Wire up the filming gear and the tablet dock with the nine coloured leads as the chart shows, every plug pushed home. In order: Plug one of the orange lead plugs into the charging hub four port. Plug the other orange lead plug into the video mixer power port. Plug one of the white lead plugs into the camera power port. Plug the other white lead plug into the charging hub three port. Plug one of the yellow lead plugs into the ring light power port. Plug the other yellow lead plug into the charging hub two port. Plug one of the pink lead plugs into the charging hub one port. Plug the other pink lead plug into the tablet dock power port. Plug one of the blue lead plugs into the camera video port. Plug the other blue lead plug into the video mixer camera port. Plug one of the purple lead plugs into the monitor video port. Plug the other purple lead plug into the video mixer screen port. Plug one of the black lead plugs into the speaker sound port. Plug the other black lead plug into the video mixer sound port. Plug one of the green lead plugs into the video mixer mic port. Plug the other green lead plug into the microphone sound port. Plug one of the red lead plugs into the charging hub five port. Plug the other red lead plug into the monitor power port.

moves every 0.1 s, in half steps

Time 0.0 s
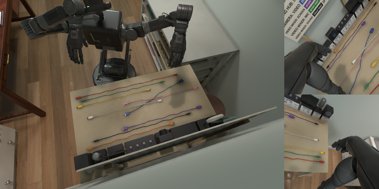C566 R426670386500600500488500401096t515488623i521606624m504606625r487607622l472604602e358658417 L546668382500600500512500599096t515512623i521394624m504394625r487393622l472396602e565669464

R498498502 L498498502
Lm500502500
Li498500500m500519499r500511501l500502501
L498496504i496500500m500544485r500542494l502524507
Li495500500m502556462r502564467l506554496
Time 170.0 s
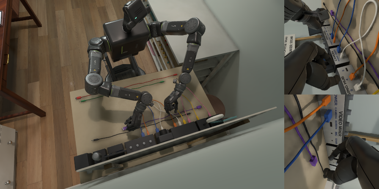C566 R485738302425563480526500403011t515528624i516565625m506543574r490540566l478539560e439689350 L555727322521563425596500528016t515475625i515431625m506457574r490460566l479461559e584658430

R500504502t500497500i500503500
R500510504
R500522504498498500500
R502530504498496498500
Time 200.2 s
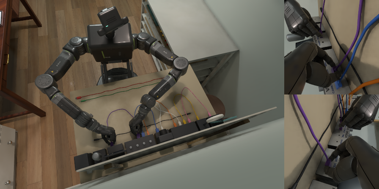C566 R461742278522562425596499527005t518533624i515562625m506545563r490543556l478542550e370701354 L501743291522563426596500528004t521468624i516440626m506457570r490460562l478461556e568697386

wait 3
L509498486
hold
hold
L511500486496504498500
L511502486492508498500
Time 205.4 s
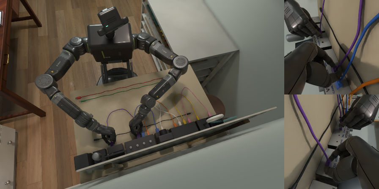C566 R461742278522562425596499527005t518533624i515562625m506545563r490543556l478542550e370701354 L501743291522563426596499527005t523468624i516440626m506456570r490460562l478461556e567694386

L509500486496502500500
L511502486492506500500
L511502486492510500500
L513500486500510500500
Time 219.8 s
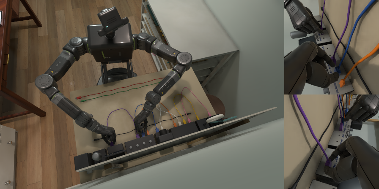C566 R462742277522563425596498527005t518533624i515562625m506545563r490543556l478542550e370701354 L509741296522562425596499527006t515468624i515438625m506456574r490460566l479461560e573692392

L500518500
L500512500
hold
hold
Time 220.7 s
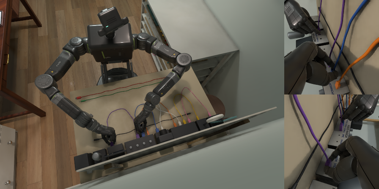C566 R462742277522563425596498527005t518533624i515562625m506545563r490543556l478542550e370701354 L508744296522562425596499527000t515464624i516443626m506456574r490460566l479461560e573694392

L502498494t502485495i503515494m500500497r500500497l500500498
L502498490t500499500i500501500m500500501r499500500l500499500
L505498486t500501501i499500500m500500501r500500501l500500501
L505500486i499500500
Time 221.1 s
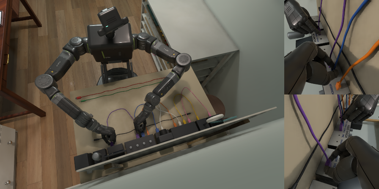C566 R461742278522562425596499527005t518533624i515562625m506545563r490543556l478542550e370701354 L508744295521563425596499527000t517462624i516444626m506456574r490460566l479461559e572694391

Lt497502501
L509500486
L509500484
L511500484t496502500
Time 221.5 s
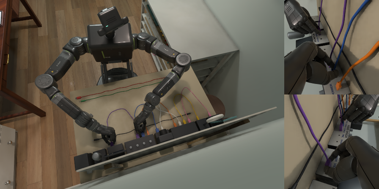C566 R461742278522562425596499527005t518533624i515562625m506545563r490543556l478542550e370701354 L508743295521563425596499527000t517462625i516444625m506456574r490460566l479461560e572693391

Li499499500
L513502482t495502500
hold
L513500484t494501500
Li499498501
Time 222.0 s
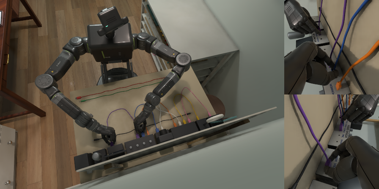C566 R461742278522562425596499527005t518533624i515562625m506545563r490543556l478542550e370701354 L508743295521563425596500526000t517462624i516444625m506456574r490460566l479461560e572693391

L511502486
Lt493501500
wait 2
Lt493501500
Lt492502500
Li499497501
hold
L502502498500500500500
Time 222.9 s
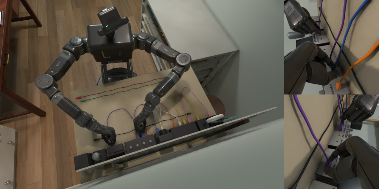C566 R461742278522562425596499527005t518533624i515562625m506545563r490543556l478542550e370701354 L508743295521563425596500527000t516462624i516444626m506456574r490460566l479461560e572693391

Lt491502500
Li499498500
Li500501499
L500500498500500500500
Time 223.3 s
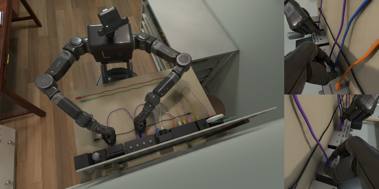C566 R462742277522563425596499527005t518533624i515562625m506545563r490543556l478542550e370701354 L508744295521563425596500527000t513463624i516442626m506456574r490460566l479461560e573694392

Lt495501500i500501500
hold
Lt497501499
Lt498501499
L500500500
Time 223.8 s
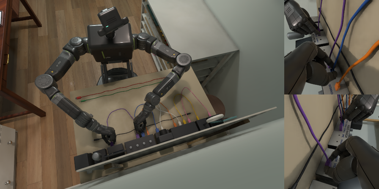C566 R462742277522563425596498527005t518533624i515562625m506545563r490543556l478542550e370701354 L508744295521563425596500527000t512463624i516443626m506456574r490460566l479461560e573694392

Lt498500500
Lt499500500
Lt501499501
Rt501527489i505475489 Lt501501500i500499499
R500500488t500512496i502488496 L504498492t502504500i500496499
R500500490t500499500i500500501 L511496484t502505500
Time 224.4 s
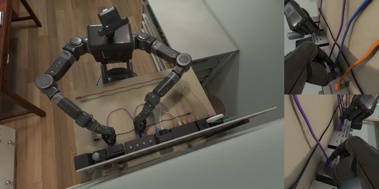C566 R462742277522563425596498527005t518533624i515562625m506545563r490543556l478542550e370701354 L508744295521563425596500527000t514464624i516443625m506456574r490460566l479461560e573694392

R500498494i500501500 L511496486t501506501
R500500498500500500500t500499500i500502500 L508500490498498498500
R500500506t500498500i500501499 L506502494498498498500t497507502i499498501
R498498510t500498500i500502500 L504502498t496508502i499497501
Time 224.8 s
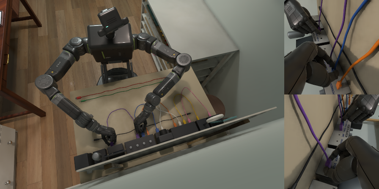C566 R462743277522562425596498527009t518531624i515565625m506545563r490543556l478542550e369701354 L508743294521563425596499527001t518464623i516440625m506456574r490460566l479461560e573693391

R498496512 Lt497500500i499502499m500500499r500500499l500500499
R497494514 L502500502t499492498i500505499m500500497r500500497l500500498
R495490516t499499500m500500502r500499502l500499501 L500498504500500500500i501506498l501500497
R495484516t498499500m500499507r500498506l501498505 L500498504m500500497r500500497
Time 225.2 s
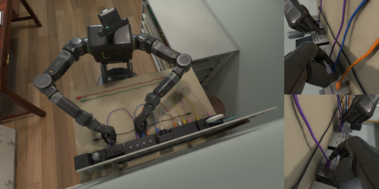C566 R461742279522562425596498527011t518529624i515566625m506545563r490543556l478542551e367699355 L508744295521563425596499527003t516466624i516441625m506456572r490460564l479461558e573694392

R495478514500502500500m500499505r500498504l501498504 Li501504499m500500497r500500497l501499497
R496474512500506500500t498499500m500499507r500498506l501499506 L500498502t499498499i500501500m500500497r500500497
R493472514500512500500m500500505r500499505l501499504 Lm500500497
R491474516500520500500m500500505r500499505l501499504e506428510 Lt499501500i499500500r499499499l500499499
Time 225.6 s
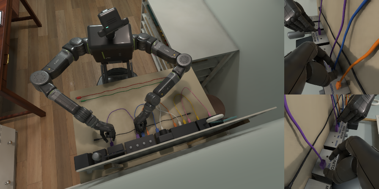C566 R460737282518562424598498522012t516528624i515566625m507543571r490540563l478539557e366693356 L508743295521563425596499527000t516462623i516443624m506456569r491460561l479460555e573694392

R487478518502524502500r500500502l500500502 L498498504i500499500
R489484518502526500500m500500502r500500501 Lt499501501m500501501r500499501l500500501
R489488518502528500500r500500501l500500501 L498498504500502500500t499502501i500498501m500501502l500501502
R485486513500532500500 L498496504t499504501i499497501m500501506r500500505l500501505
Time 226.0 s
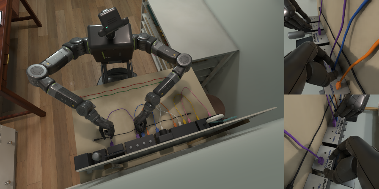C566 R457734285506563423600499507012t516528624i515566625m507544574r490540565l478539559e366683358 L508743295521563425596500527000t516464624i516442624m506456569r490459561l479460555e573694392

R484484511500536500500 L498490506m500500505l500501504
R486486509498538500500 L498488508m500500502r500501503
R488488506498538500500 L498486506m500500501r500500501
R488494502500540500500 L498486504m500500501
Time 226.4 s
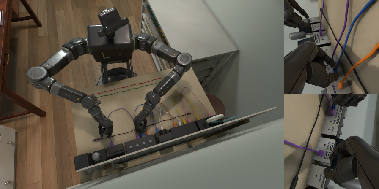C566 R453731286483563424597499478012t516528624i515566625m507544574r490540566l478539560e366687357 L508742296521563425597500526004t515467624i516439625m506457573r490460566l479461559e573693393

R488498500500540500500 L498486504
R490498498500538500500 L498486506
R490498496500536500500 L500484506
R488498496500538500500e543494486 L500484508500498500500
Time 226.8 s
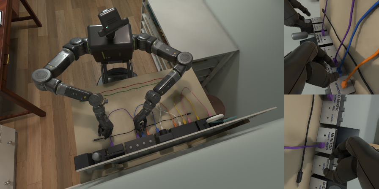C566 R450731286463563432587499451012t516528624i515566625m507544574r490540566l478539560e373687355 L508739297521563425597499526004t515467624i515439625m506457574r490460566l479461559e574691393

R488498496500538502500e549490486 L502484510500494500500
R488496494500538502500 L503484514500492500500
R488498494500538502500 L505484518500490500500
R488500496500538500500 L507484522500486500500
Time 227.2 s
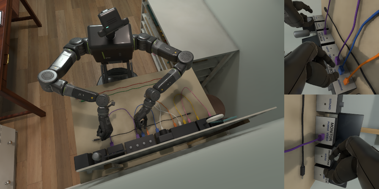C566 R447731285445563445570499429012t516528624i515566625m507544574r490540566l478539560e382686352 L509736299524563426595499531004t515467624i515439625m506457574r490460566l479461560e575691395

R488502496500538500500 L507484522500486500500
R486506497500538500500 L509484522500486500500
R486510497500538500500 L509482522500486500500
R484514497500538502500e550510492 L507482522500486500500
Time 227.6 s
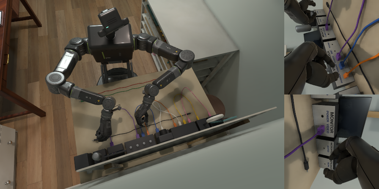C566 R444733284432564463548499412012t516528624i515566625m507544574r490540566l478539560e391688350 L511733304532563429591500541004t515467624i515439625m506457574r490460566l479461560e577691397

R484518497500538502500e550512494 L507484522500486498500
R486516497500534500500 L507484520500486500500
R488514498500528500500 L505486518498488500500
R490510500500522500500 L503490514500492500500
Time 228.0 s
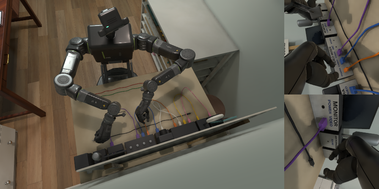C566 R441737284425563481524500403012t516528624i515566625m507544574r490540566l478539560e400690349 L513730308539563432587500549004t515467624i515439625m506457574r490460566l479461560e578690399

R492504500500514500500 L502494510
R496500502 L498494506500498500500
hold
R498498502
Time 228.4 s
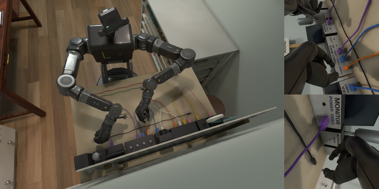C566 R440738284424563486518500402012t516528624i515566625m507544574r490540566l478539560e402692349 L513730309540563433586500551004t515467624i515439625m506457574r490460566l479461560e578690399

hold
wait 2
R496498502
R496498500
L496496502
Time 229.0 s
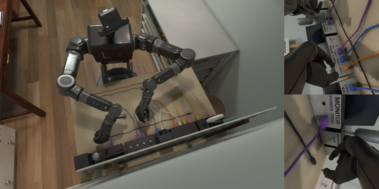C566 R440738284424563486518500402012t516528624i515566625m507544574r490540566l478539560e402692349 L513730309540563433586500551004t515467624i515439625m506457574r490460566l479461560e578690399

hold
hold
hold
R498504504t500502500i500498500
R498512504t500509498i501491498m500500499r500500498l501500499
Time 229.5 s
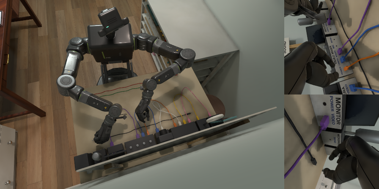C566 R440739284424563486518500402011t516529624i515565625m507544574r490540566l478539560e402692349 L513729309540563433586500551004t515467624i515439625m506457574r490460566l479461560e578690399

R498524504t500503499i500496499m499500500r501500500l501500500
R498532504498498500500t500510497i501490497m500500498r500500498l500501498
R498532504t499496501i499504501m500500501r500500501l500500501
R498530504
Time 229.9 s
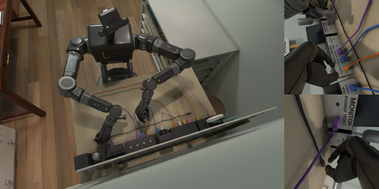C566 R440745284424563485519499402002t515534623i516559624m506543573r490540565l479539559e402695348 L513729309540563433586500551004t515467624i515439625m506457574r490460566l479461560e578690399

R498524502l500500501
R500516502
R498508502e504498500
R498504502e504498500
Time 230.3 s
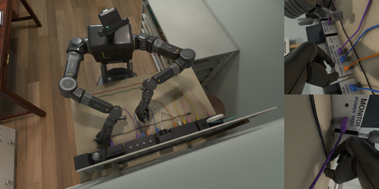C566 R440749284424563485519499402009t514530624i515563625m507544575r490540566l478539560e402697348 L513730309540563433586500551004t515467624i515439625m506457574r490460566l479461560e578690399

hold
Rt501500500 L498498502
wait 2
Rt501502500i500498500
Rt501505500i501496500
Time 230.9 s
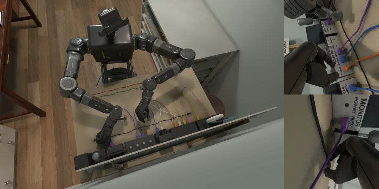C566 R440749284424563485519499402009t514530624i515563625m507544575r490540566l478539560e402697348 L513730309540563433586500551004t515467624i515439625m506457574r490460566l479461560e578690399

hold
Ri501495500
Rt501504500i501494500
Rt500504500i501493500
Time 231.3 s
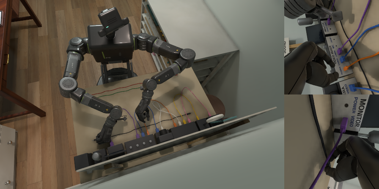C566 R440749284424563484519499402004t515534624i515562626m507544575r490540566l478539560e402697348 L513730309540563433586500551004t515467624i515439625m506457574r490460566l479461560e578690399

Ri501492499
Rt500504500i501491499
Rt500502499i501493498
Rt501507497i502489496m500500498r500500499l501500499
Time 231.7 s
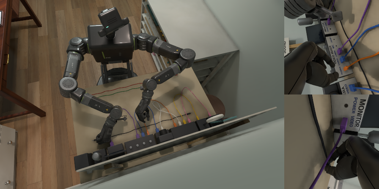C566 R440749284424563484519499402000t515536625i515558627m506544575r490540566l478539560e402697348 L513730309540563433586500551004t515467624i515439625m506457574r490460566l479461560e578690399

Rt502512496i503485494m500500497r500500497l501500497
R496502504502500500500t502513495i503485494
Rt501512496m500500497r500500497
Rm500500497r500500497l501500498
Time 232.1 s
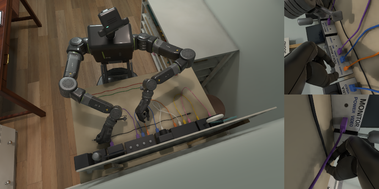C566 R440749284424563484519499402000t515538624i516558626m507544571r490540563l479539557e402697348 L513730309540563433586500551004t515467624i515439625m506457574r490460566l479461560e578690399

R498502502m500500497l501500498
R498498502m500500497r500500497l500500498
R498494504m500500497r500500497l500500498
R498488504
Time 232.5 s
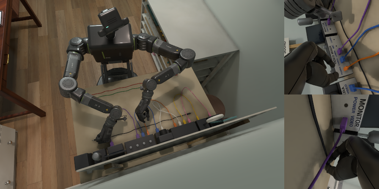C566 R440748284424563485519500402000t515538624i517557626m507544568r490540560l479539554e402697348 L513730309540563433586500551004t515467624i515439625m506457574r490460566l479461560e578690399

R498484502t501509497i501487496m500500497r500501497l500501498
Rt501505498i500491497m500500497l500501498
Rt501504499i500492498m500501498r500501499l500501499
Rt501505499i501493498r499502500l500501500
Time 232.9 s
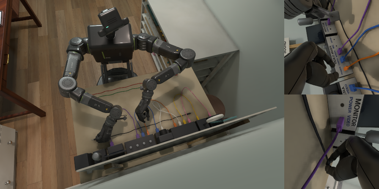C566 R440747284424563485519500402000t515536624i516557626m507544564r490541557l479540552e402696348 L513729309540563433586500551004t515467624i515439625m506457574r490460566l479461560e578690399

Rt501506498m500500501
Rt501507498i501494498r500501501
R498496502t501509497i501492497 Lt500503500i500497500
R496494502t502510497i502491497r500500499 L494498500500496498500
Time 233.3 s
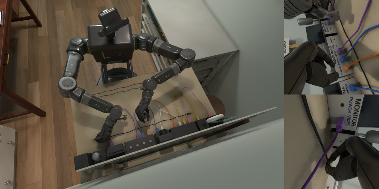C566 R440747284424563485519500402000t515536624i516557626m507544565r490542558l478541553e402696348 L513730309540563433586500551004t515467624i515439625m506457574r490460566l479461560e578690399

R494488502i502490497m500501499l500500499 L490498500500492500500
R480484497m500501498r500501498 L484500495500486500500
R464478495l500501499 L478502493500480500500
R440476488 L472504489500474500500
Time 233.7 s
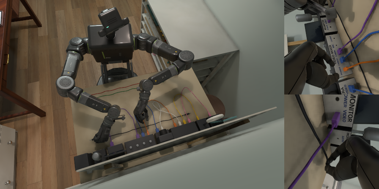C566 R436744284424563485519500402000t516537624i517557626m507545564r490543557l478541552e398694348 L511730308546563438580500559008t515470624i516437625m506457575r490460566l479461560e574690394

R419474485e436482507 L470502489500470498500e448490446
R403474480e425480511 L470502489500468498500e442490448
R397476480e421486517 L468500489498466500500e438492445
R395482480e423494519 L471500487498466500500
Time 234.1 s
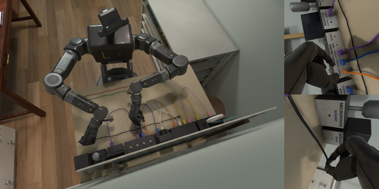C566 R420739280424563485519500402000t516537624i517557626m507545563r490543556l478542551e383690351 L506731306558563448567499574008t515470624i516437625m506457575r490460566l479461560e563688383

R393490480e427498521 L471500487500468500500
R393492478e433498523 L471498487500468500500
R393496478 L472498489500468500500
R393496478 L472498489500468498500
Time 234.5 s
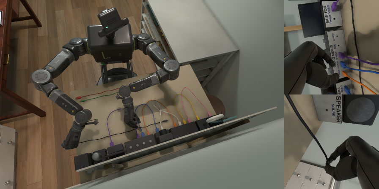C566 R395737274424563485519500402000t516537624i517557626m507545563r490543556l478542551e368690356 L500731303569563466545500589008t515470624i516437625m506457575r490460566l479461560e549688374

R395498480 L473498487500468498500
R395498478e451508526 L473498487498468500500
R395498478e457504526 L475498487498468500500
R401498480e463506525 L476498487500468500500
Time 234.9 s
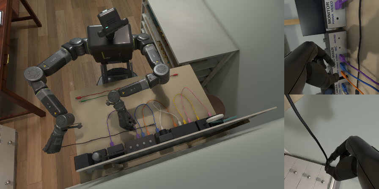C566 R372738269424563485519500402000t516537624i517557626m507545563r490543556l478542551e356692362 L494732301576563483522500597008t515470624i516437625m506457575r490460566l479461560e533689367

R405498482m500500499e469512519 L475500487500468500500
R409502482t501510497i501489496e475514515 L475506487500470500500
R415502483e481508513 L476512487500470500500
R419502485t502512496i502487495 L476514487498468500500e418532491
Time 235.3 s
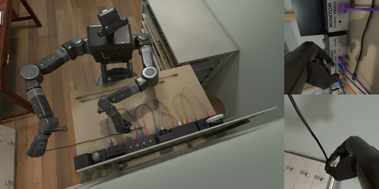C566 R352739265424563485519500402000t516536624i516556626m507545563r490543556l478542551e350693366 L489733298578563501499499600008t515470624i516437625m506457575r490460566l479461560e517691364

R425502485t501510497i501491497 L476518489498470500500e416544493
R432504487t502512496i502489496 L480518489500472500500
R442502490t501510497i501491497 L484516491500476500500
R460500494 L490510496498484500500
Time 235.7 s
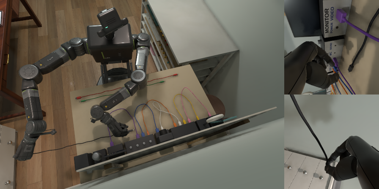C566 R337740261424563485519500402000t516537624i516557626m507545563r490543556l478542551e348695367 L484737296576563518478499598008t515470624i516437625m506457575r490460566l479461560e501698364

R474498497 L494506500498490500500
R490496500
hold
L502496502500500500500
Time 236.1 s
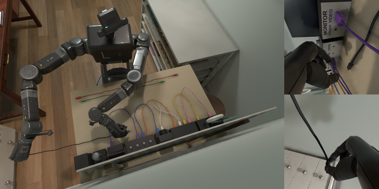C566 R333741260424563485519500402000t516537624i516557626m507545563r490543556l478542551e348696367 L483738295575563521473500596008t515470624i516437625m506457575r490460566l479461560e497700364

hold
hold
hold
hold
R504496502 L504498502
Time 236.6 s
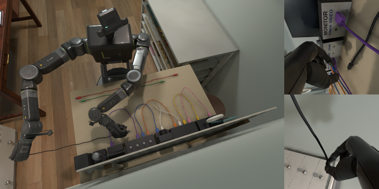C566 R333741261424563485519500402000t516537624i516557626m507545563r490543556l478542551e348696367 L483738295575563521473499596008t515470624i516437625m506457575r490460566l479461560e496700364

R506494504 L506498502
hold
L504498504
hold
hold
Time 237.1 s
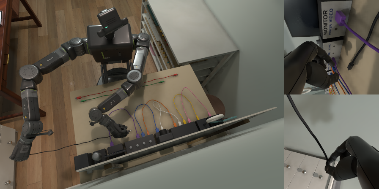C566 R334740261424563485519500402000t516537624i516557626m507545563r490543556l478542551e348696368 L483738295575563521473499596008t515470624i516437625m506457575r490460566l479461560e497700364

L500504504
L500512504500502500500
L498524504500504500500
L496530504498504500500
